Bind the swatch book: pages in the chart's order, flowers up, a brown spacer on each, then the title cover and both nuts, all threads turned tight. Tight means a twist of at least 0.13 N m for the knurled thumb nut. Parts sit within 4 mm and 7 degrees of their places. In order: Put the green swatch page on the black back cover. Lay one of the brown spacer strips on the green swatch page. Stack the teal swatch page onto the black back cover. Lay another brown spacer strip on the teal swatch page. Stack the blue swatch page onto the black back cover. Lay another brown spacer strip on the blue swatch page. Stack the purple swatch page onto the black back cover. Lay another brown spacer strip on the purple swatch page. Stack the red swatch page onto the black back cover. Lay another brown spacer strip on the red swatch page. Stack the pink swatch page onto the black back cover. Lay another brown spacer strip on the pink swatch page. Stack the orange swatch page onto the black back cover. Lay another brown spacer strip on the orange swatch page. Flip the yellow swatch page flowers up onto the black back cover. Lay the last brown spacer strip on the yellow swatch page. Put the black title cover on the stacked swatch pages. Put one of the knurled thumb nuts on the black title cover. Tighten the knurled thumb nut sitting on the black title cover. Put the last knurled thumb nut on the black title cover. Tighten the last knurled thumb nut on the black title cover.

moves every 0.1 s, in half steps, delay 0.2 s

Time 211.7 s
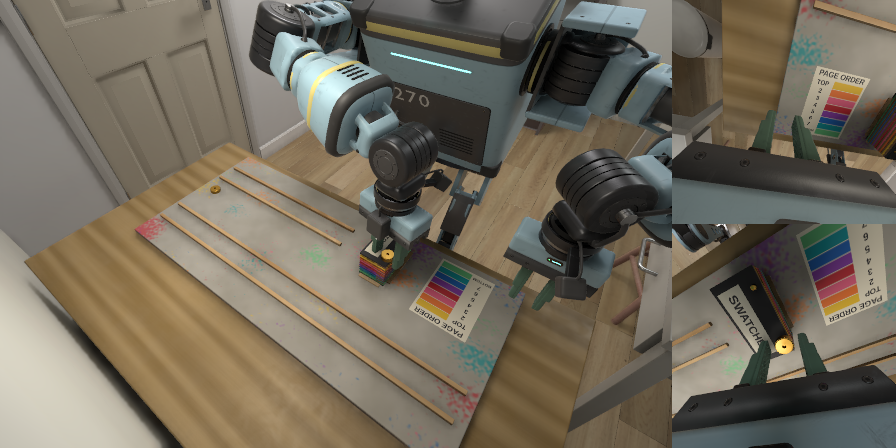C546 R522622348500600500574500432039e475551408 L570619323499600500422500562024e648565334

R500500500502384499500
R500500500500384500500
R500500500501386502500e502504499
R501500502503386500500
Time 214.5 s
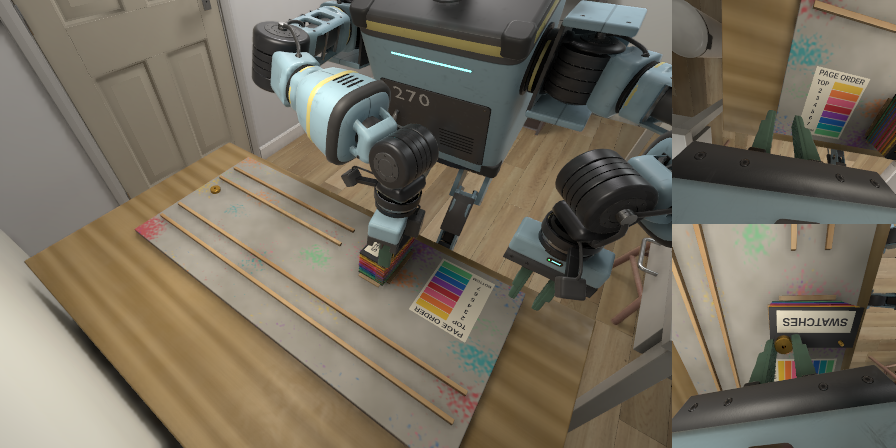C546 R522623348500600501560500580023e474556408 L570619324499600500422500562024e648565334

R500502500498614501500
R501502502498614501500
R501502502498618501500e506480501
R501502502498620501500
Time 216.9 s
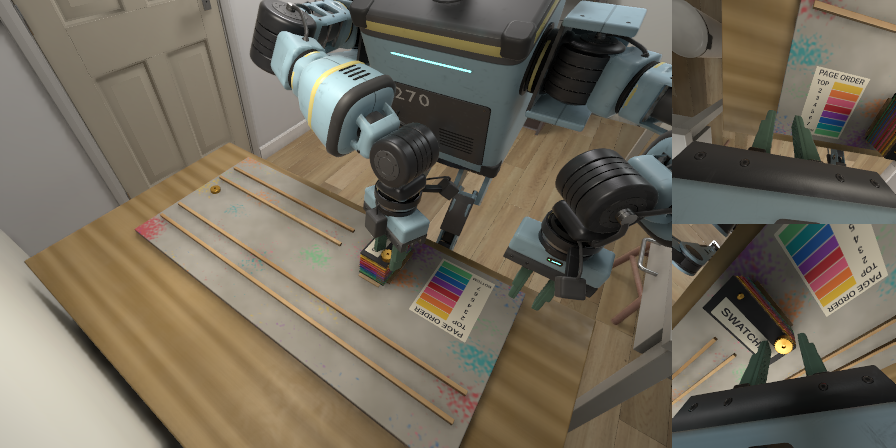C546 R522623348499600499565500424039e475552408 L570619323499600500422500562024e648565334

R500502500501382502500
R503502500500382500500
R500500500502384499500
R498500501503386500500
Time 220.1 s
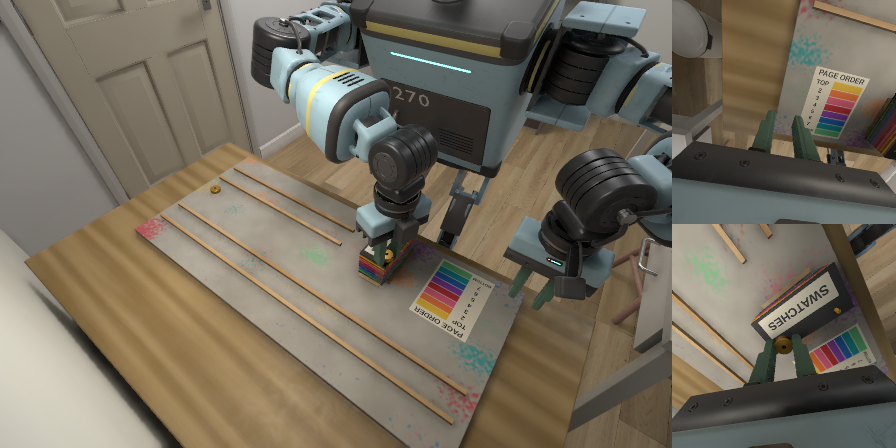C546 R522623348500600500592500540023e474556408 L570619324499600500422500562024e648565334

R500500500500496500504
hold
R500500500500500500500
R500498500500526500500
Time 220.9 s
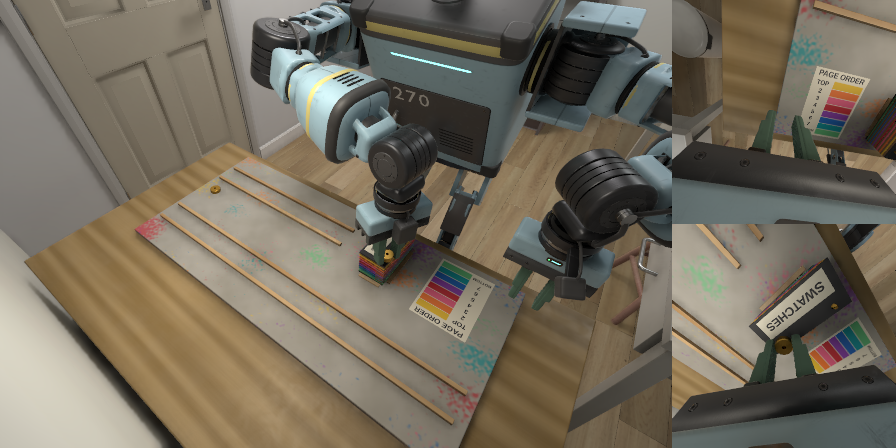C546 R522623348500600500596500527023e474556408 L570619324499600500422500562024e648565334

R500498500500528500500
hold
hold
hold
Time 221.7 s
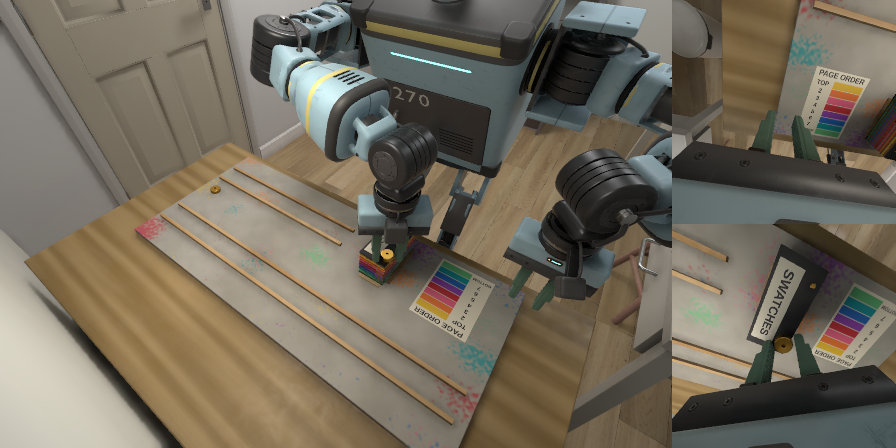C546 R522622348500600500600500499038e474555408 L570619323499600500422500562024e648565334

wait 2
R498484501
R492468506500496500500
R470466520500490500500e465472524
R443476537500484500500e440476537
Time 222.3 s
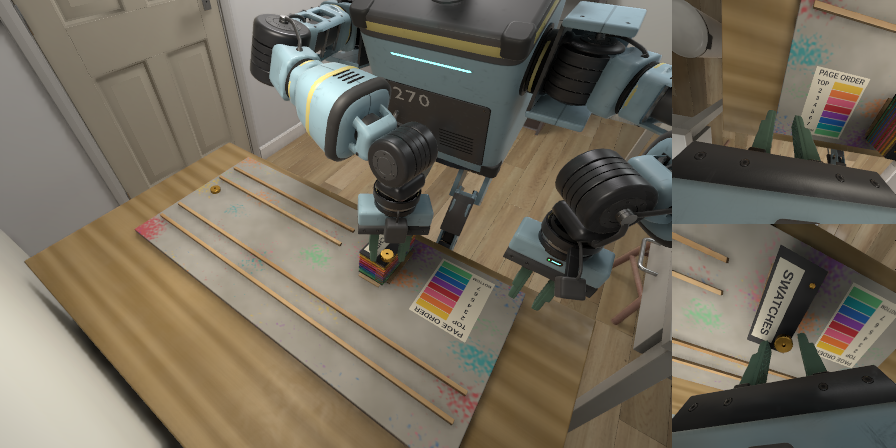C546 R521620348500600500600500499038e473553409 L570619323499600500422500562024e648565334

R415488556502478499500e416482555
R397496569502472499500
R389500575502468499500
R387500577500468500500
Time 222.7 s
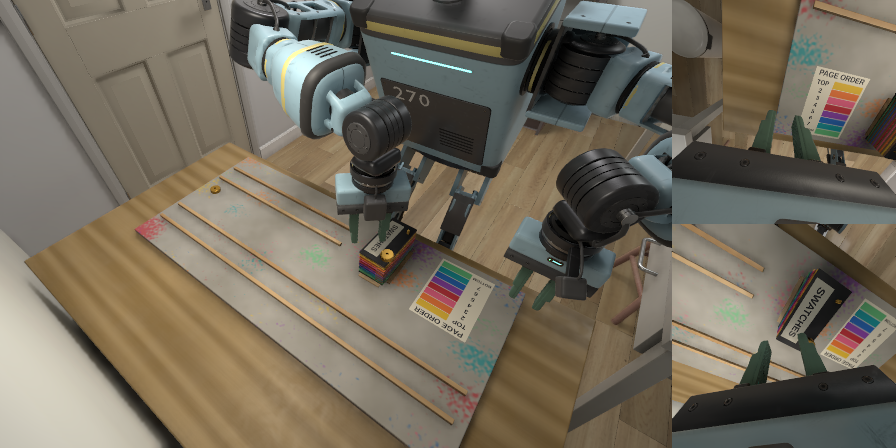C546 R507615358500600500599500513038e456549420 L570619323499600500422500562024e648565334

R386500575500468500500
R386500575503468500500
R387500577503470500500e440504600
R389502575503470500500e448504604
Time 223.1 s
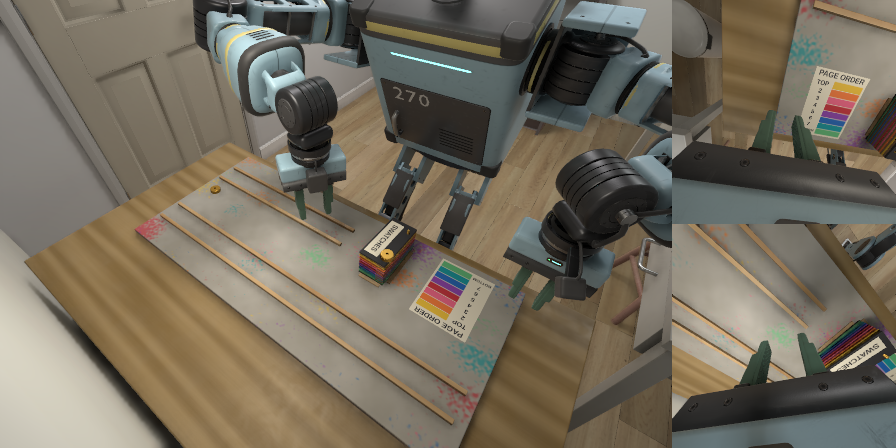C546 R485615372501600499594500534038e442550436 L570619323499600500422500562024e648565334

R389500575502468499500e456508605
R387500577502468499500e465512606
R386500575500468500500e477512602
R388504574501468502500e483514598
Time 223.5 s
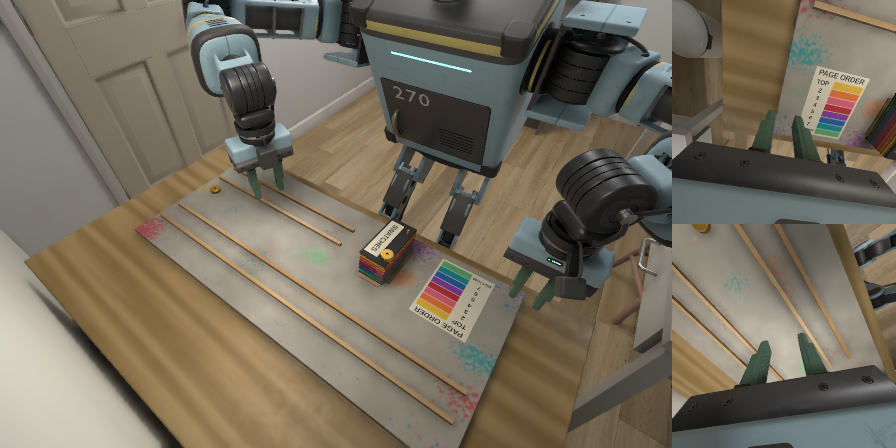C546 R458615390501600500582499557038e428552465 L570619323499600500422500562024e648565334

R392518573501470502500e490518587
R403532567502472499500
R427540549502480499500
R454540532501488502500
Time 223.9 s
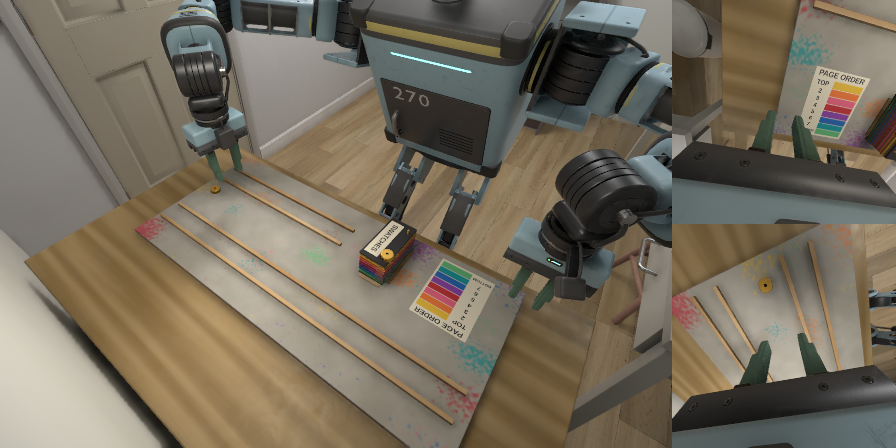C546 R437617404501600500569499573038e426555480 L570619324499600500422500562024e648565334

R480526513501494502500
hold
hold
hold
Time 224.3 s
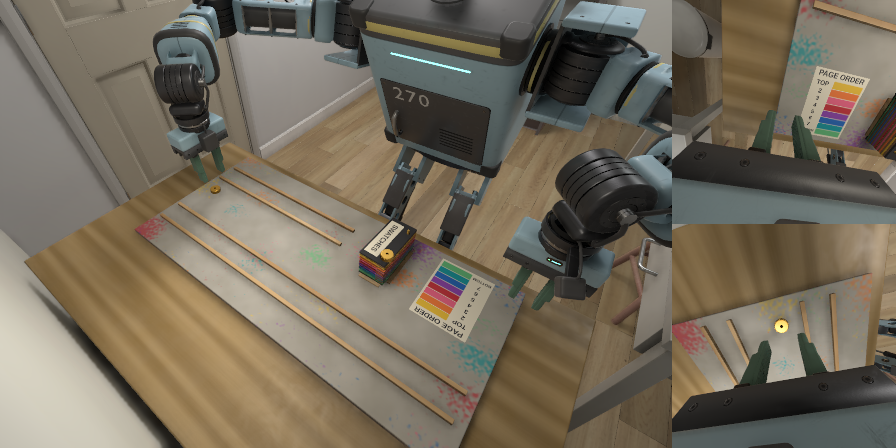C546 R425625412501600501560499580038e425559488 L570619323499600500421500562024e648565334

hold
R500500500
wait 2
R494510505498498501500
R488522507
R489540506
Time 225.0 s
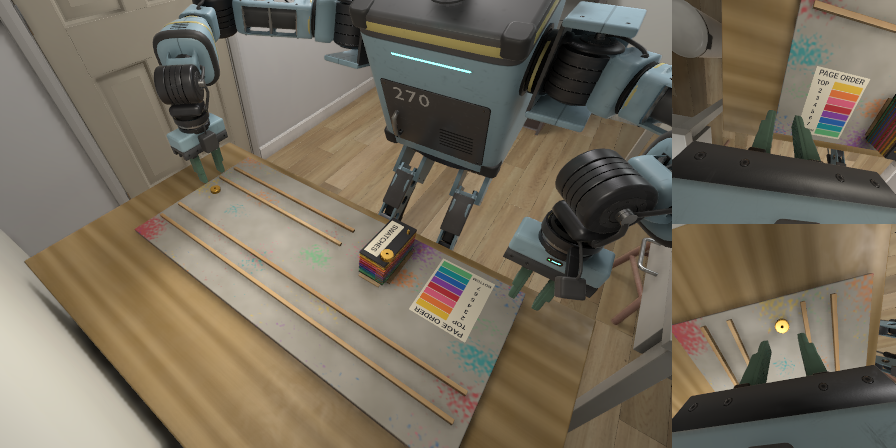C546 R425625411501600501560499580038e425559488 L570619323499600500422500562024e648565334

R494552502
R498546501
R498530501
R500516500
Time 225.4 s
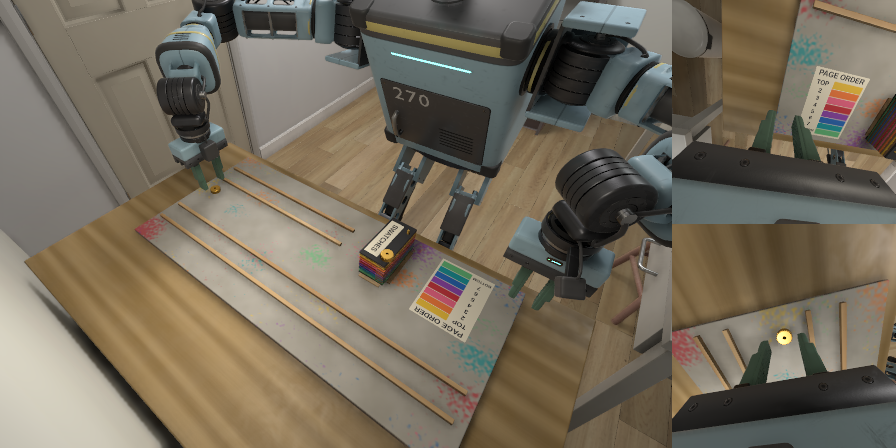C546 R423634412500600501560499580038e425563488 L570619323499600500422500562024e648565334

R500508500
hold
hold
R500500500500500500480
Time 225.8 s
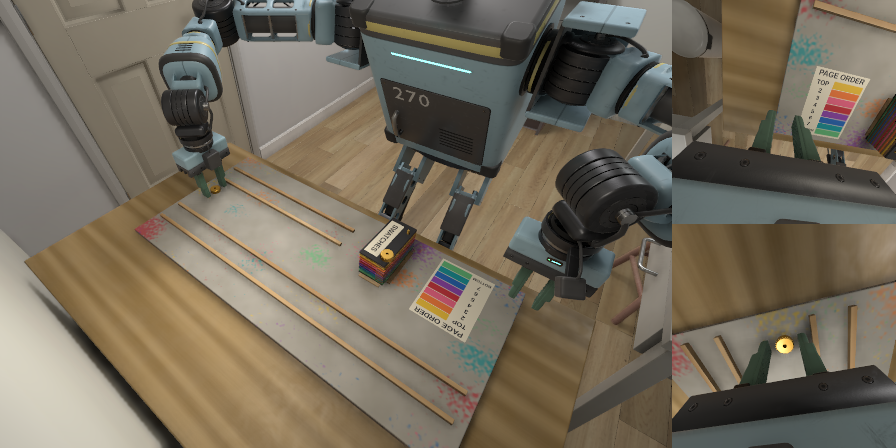C546 R423637413500600500560500580038e425564488 L570619323499600500422500562024e648565334

hold
hold
hold
hold
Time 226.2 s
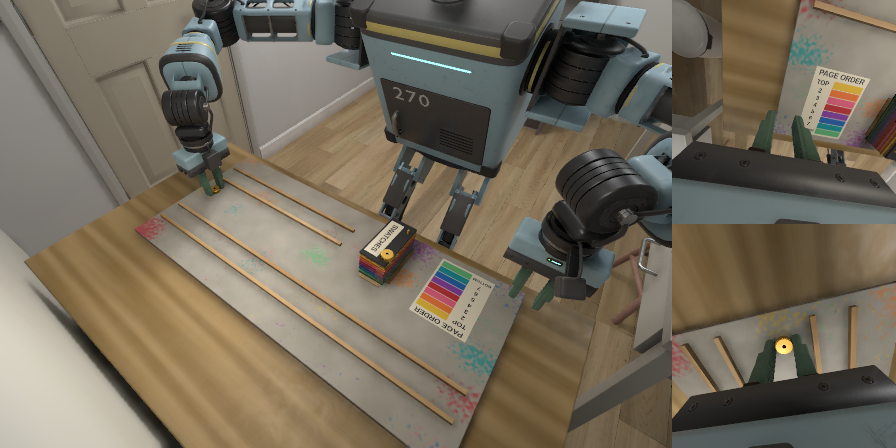C546 R423637413500600500560500580023e425564488 L570619323499600500422500562024e648565334

hold
R506482498500496500500
R515460494500490500500e500482497
R540430480500472500500e501468484
R568412464500450500500e502462469
R594414452500432500500e503460453
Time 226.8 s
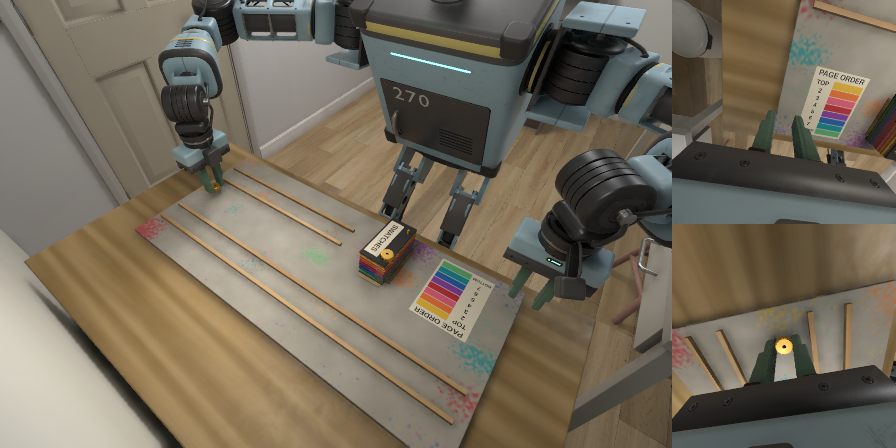C546 R426631412500600500555500584023e425560487 L570619324499600500422500562024e648565334

R609434446502420499500
R617464443502414499500
R620488443502414499500
R618500444499414498500e521490404
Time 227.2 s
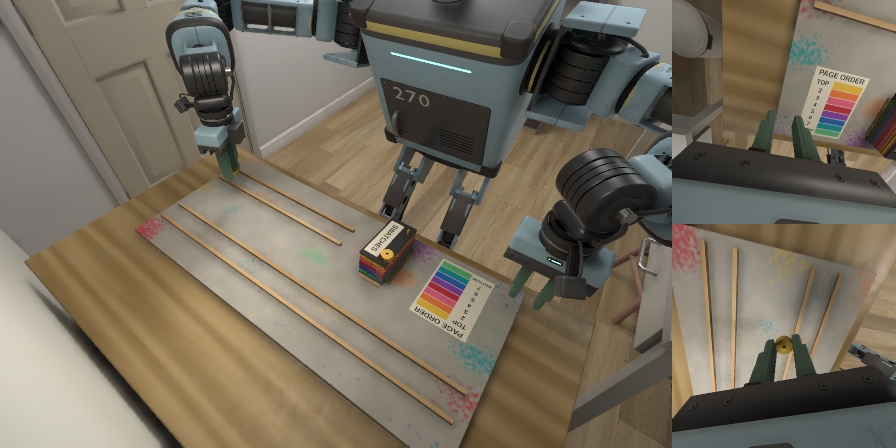C546 R447615401499600501504499600023e426553473 L570619324499600500422500562024e648565334

R617500443499414498500e529490401
R617498443500416500500e537494400
R620500443500416500500e547498395
R619500441499414498500e553500401
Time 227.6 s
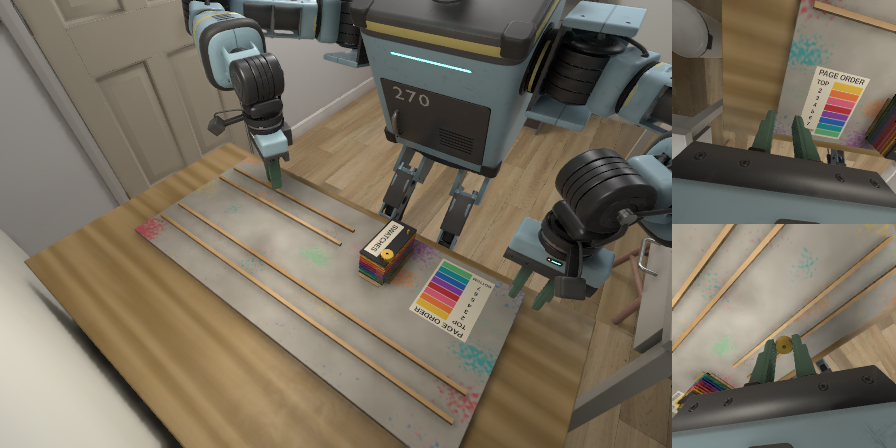C546 R469614391499600500449499586023e430552457 L570619323500600500422500562024e648565334

R617502443500414500500e563504401
R617500443500414500500e571506405
R618500444500414500500e579506411
R618498444500414500500
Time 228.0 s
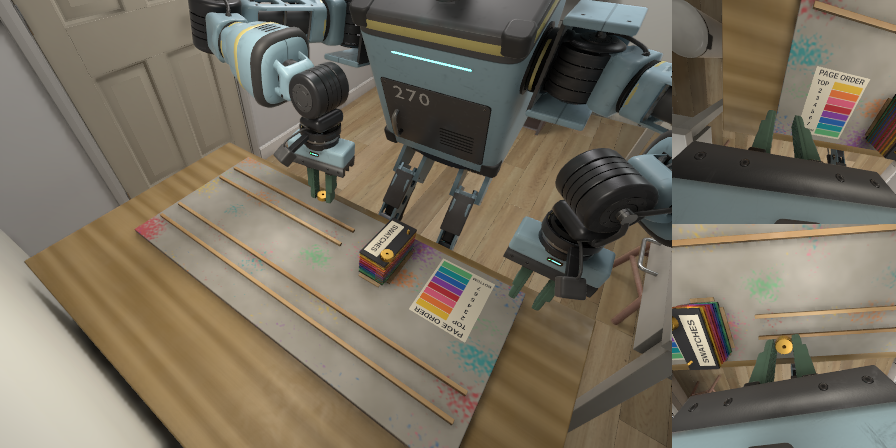C546 R498615377498600500405498530023e447552429 L570619324500600500422500562024e648565334

R617500445500416500500
R606506451500422500500
R589508456499434498500
R560518470499454498500
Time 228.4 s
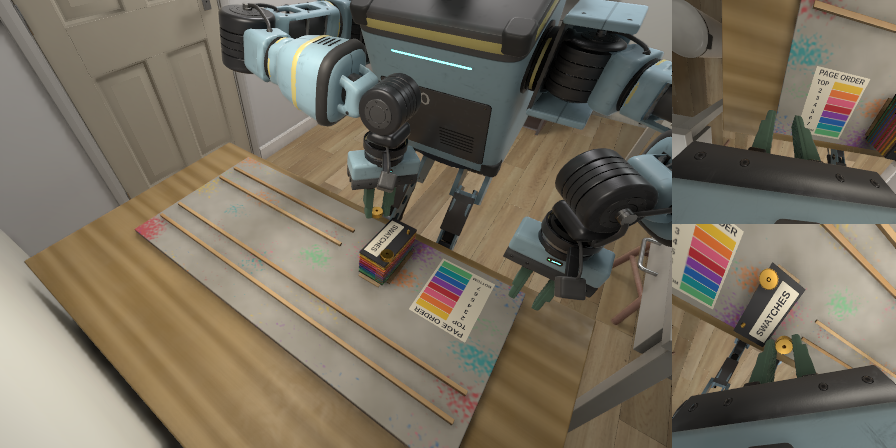C546 R521615367498600500403498474023e462553415 L570619324500600500422500562024e648564334

R534526485498474501500
R512518493
R503506498
hold
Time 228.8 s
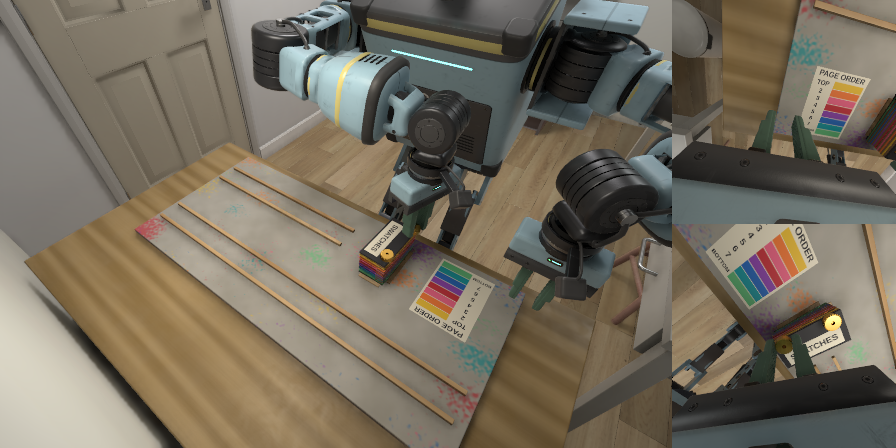C546 R536619360498600499419498441023e475557407 L570619323499600500422500562024e648564334

hold
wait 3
R497500502
R495500506
R493500508
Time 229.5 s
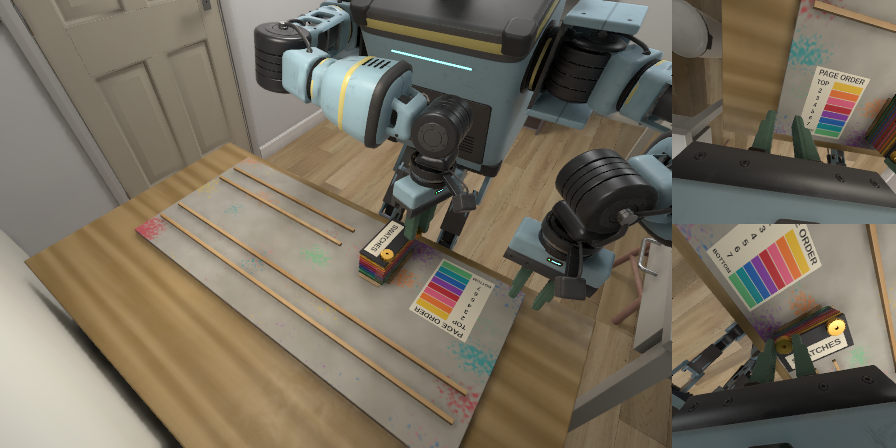C546 R536619360498600499419498441023e475557407 L570619323499600500422500562024e648564334

R494502509500502500500
R494502509
R493500510502502499500
R492500509502502499500
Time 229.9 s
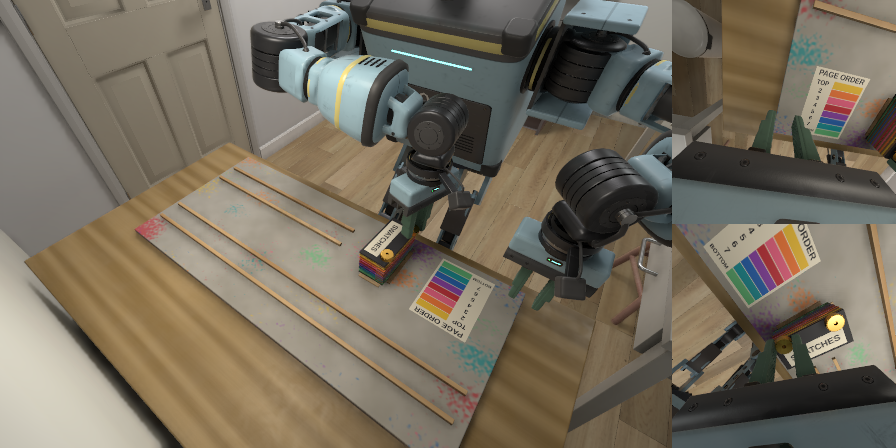C546 R534619362498600498419498442023e473557408 L570619323499600500422500562024e648564334

R495502506500502500500
hold
R500504500
R500508500
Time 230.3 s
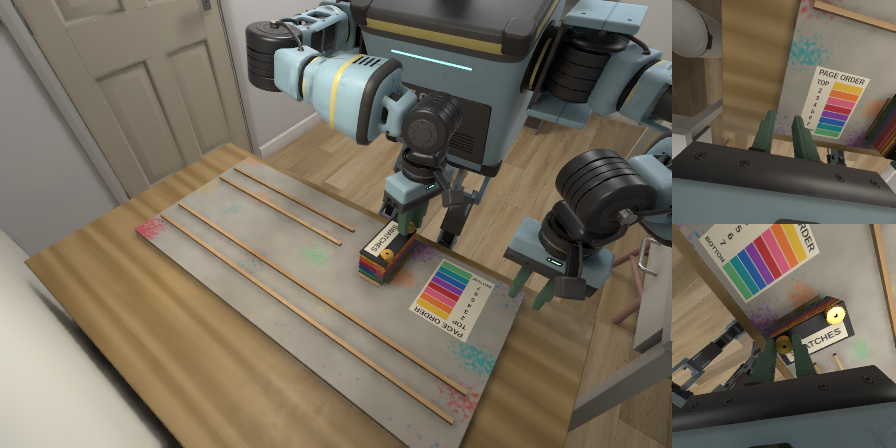C546 R533619363499600499418498443023e471557409 L570619324499600500422500562024e648564334

R500510500
R500508500
R500510500
R500512500
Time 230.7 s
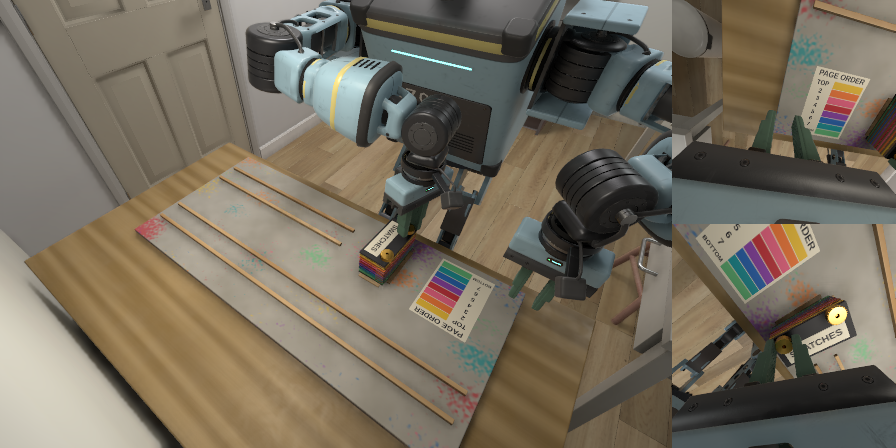C546 R533620363499600499418498443023e471558409 L570619324499600500422500562024e648564334

R500500500
hold
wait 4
R498500501500508500504
R498500501500548500500
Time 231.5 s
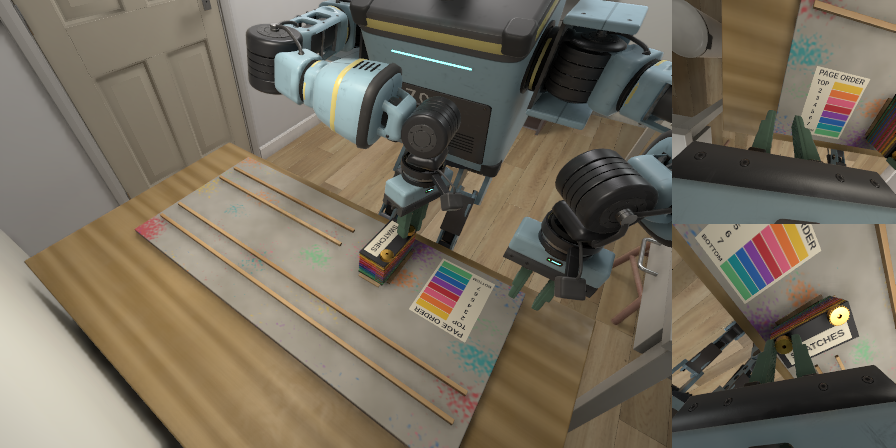C546 R533621363499600499418498443023e471559409 L570619324499600500422500562024e648564334

R498502501500592500500
R500502500498612501500
R500502500498614501500
R500502500500616500500
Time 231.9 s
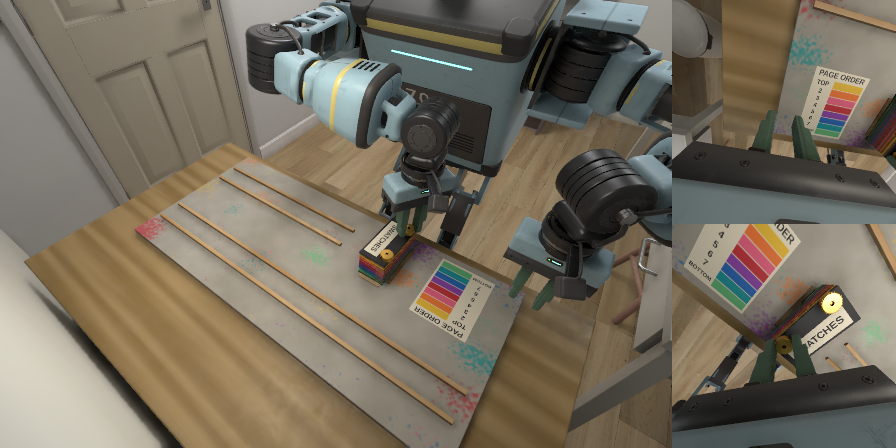C546 R533621363499600499403499475023e471558409 L570619323499600500422500562024e648564334

R500502500499616498500e500492500
R500502500497616500500
R500502500497616500500
R502502499499616498500
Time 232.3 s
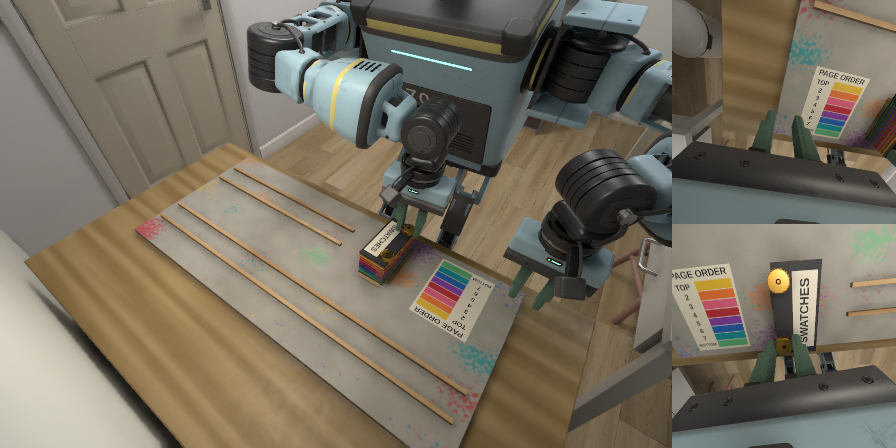C546 R533621363499600500425499566023e472557409 L570619324499600500422500562024e648565334

R502502499499616498500e503488500
R502502499497616500500
R502502499497616500500
R502502499497616500500
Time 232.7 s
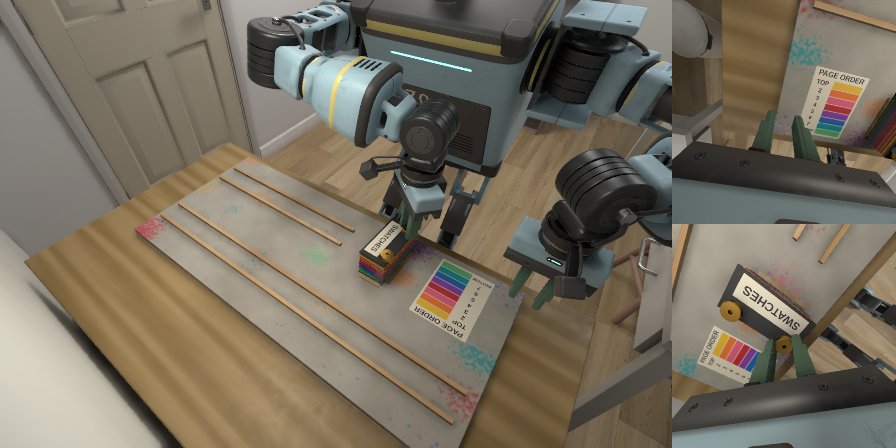C546 R533621364499600501502499600023e472555409 L570618324499600500421500562024e648564334

R502502499497616500500
R502502499497616500500
R500502497497616500500e503486500
R500502497497616500500
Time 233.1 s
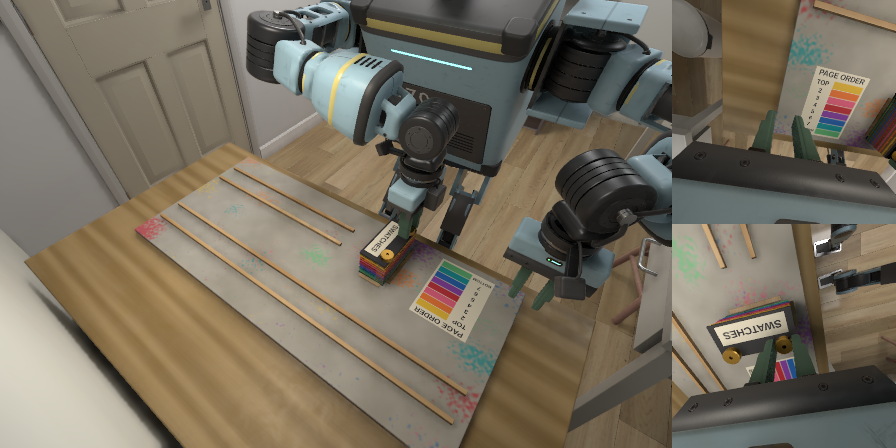C546 R533621364500600501578499563023e472553409 L570619324499600500422500562024e648564334

R500502497497616500500
R500502497497616500500e507480500
R500502497498616501500
R500502497498614501500
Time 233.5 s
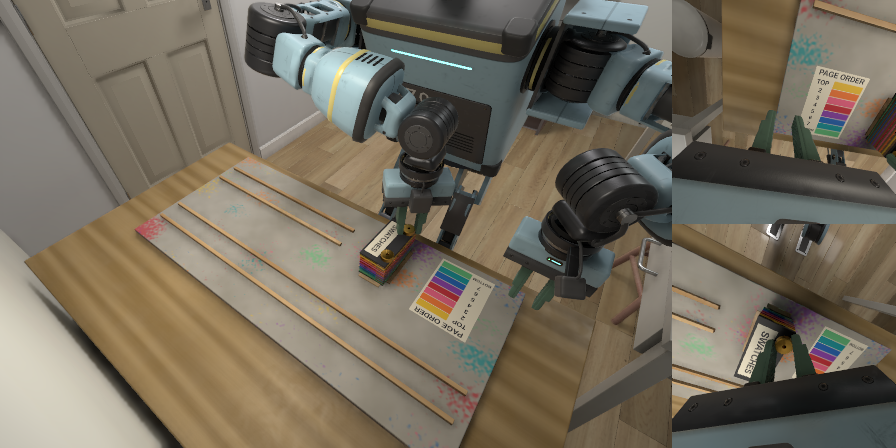C546 R533621364501600500598499481023e472550410 L570619324499600500422500562024e648564334

R499502496497614500500
R499502496497616500500
R499502496497616500500
R500502497497616500500e513476500
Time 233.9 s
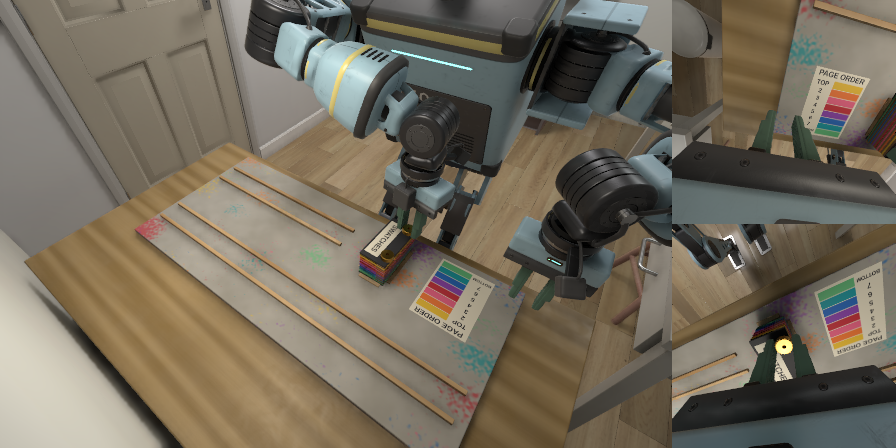C546 R533621364500600499559499419023e474547410 L570619324499600500422500562024e648564334

R499502498497608500500
R499502498497568500500
hold
R499502498498504501500
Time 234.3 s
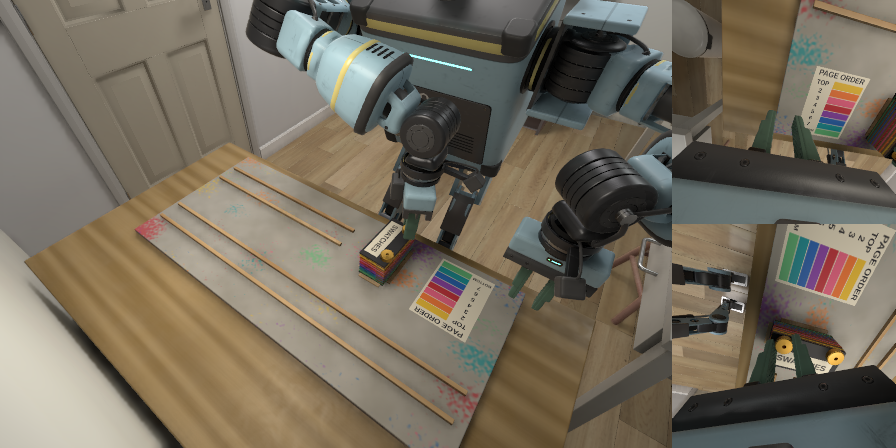C546 R533622364499600499472499404023e476542410 L570619324499600500422500562024e648564334

hold
hold
R499500498498450501516
R499500498500400500500
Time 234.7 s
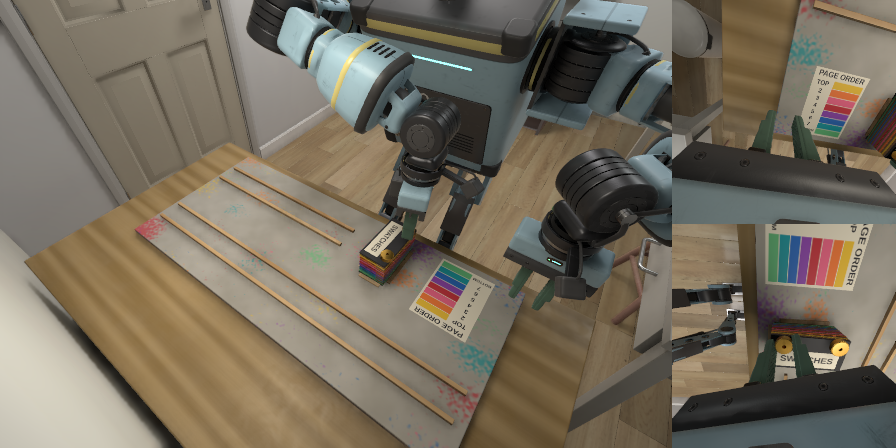C546 R533622364499600499467499406023e476542410 L570619324499600500422500562024e648564334

R500500500500382500500
R500500500500382500500
R500500500500380500500
R500500500500380500500
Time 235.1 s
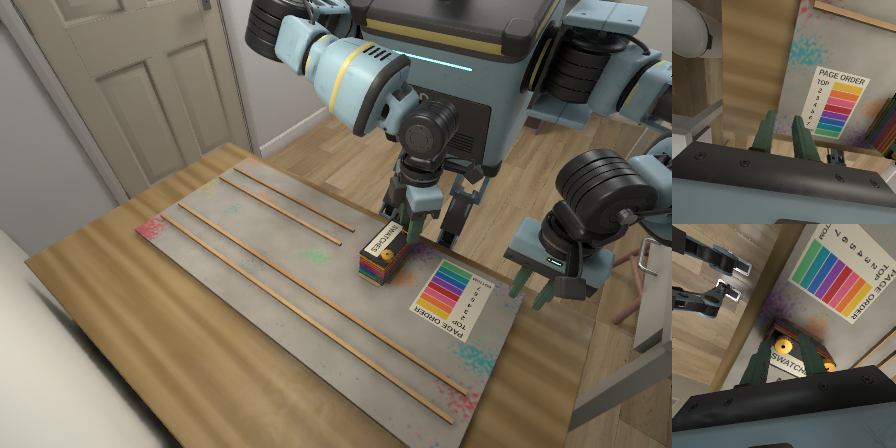C546 R533622363500600499524499403039e474545410 L570619323499600500422500562024e648564334

R500500500501382502500e497510500
R500500500501382502500
R500500500500382500500
R500500500500382500500
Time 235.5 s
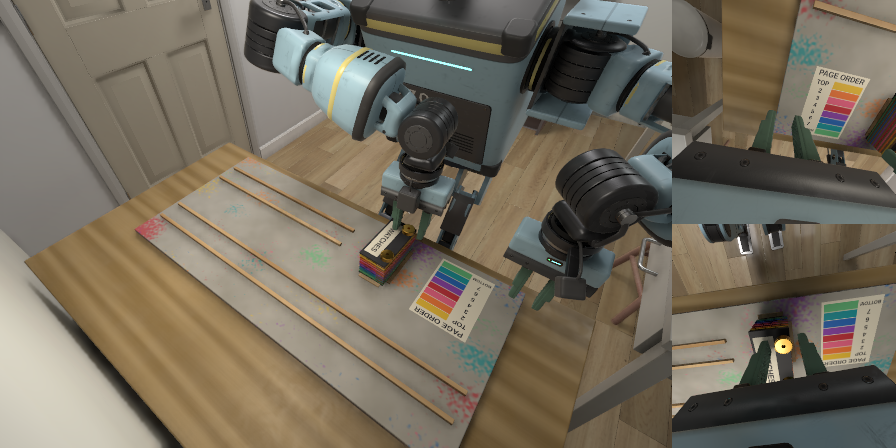C546 R533621363501600499591499458039e473549410 L570619323499600500422500562024e648564334

R500500500500380500500
R500500500500380500500
R500500500501382502500
R500502500501382502500
